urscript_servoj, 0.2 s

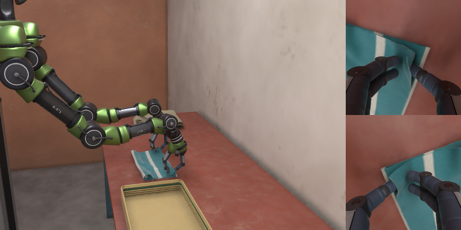R joints -9 37 61 -7 -73 -161, 689 -126 829, -24 6 -97, -96 16 25, 12, tips 0 -16 145, 12 14 146, -12 14 146. L joints -7 34 67 -7 -76 -162, 677 148 829, -24 -6 -97, 95 17 -25, 12, tips 0 15 145, 12 -14 146, -12 -14 146. Torso joints 588. Base. Camera 335 -1620 1539, 23 93 -28, 97 -24 0
servoj([-0.1569, 0.6436, 1.0718, -0.1300, -1.2808, -2.8055]) # right
rq_move(230) # right
set_thumb([0.000, -0.016, 0.145]) # right
set_index([0.012, 0.014, 0.146]) # right
set_middle([-0.012, 0.014, 0.146]) # right
servoj([-0.1222, 0.5920, 1.1624, -0.1181, -1.3179, -2.8263]) # left
rq_move(230) # left
set_thumb([0.000, 0.015, 0.145]) # left
set_index([0.012, -0.014, 0.146]) # left
set_middle([-0.012, -0.014, 0.146]) # left
set_torso([0.588])
set_base([0.000, 0.000, 0.0000])

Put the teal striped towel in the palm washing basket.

servoj([-0.1732, 0.5667, 1.1898, -0.1895, -1.1881, -2.7803]) # right
rq_move(202) # right
set_thumb([0.000, -0.022, 0.145]) # right
set_index([0.012, 0.021, 0.147]) # right
set_middle([-0.012, 0.021, 0.147]) # right
servoj([-0.1382, 0.5191, 1.2704, -0.1753, -1.2182, -2.8054]) # left
rq_move(203) # left
set_thumb([0.000, 0.021, 0.146]) # left
set_index([0.012, -0.020, 0.147]) # left
set_middle([-0.012, -0.020, 0.147]) # left
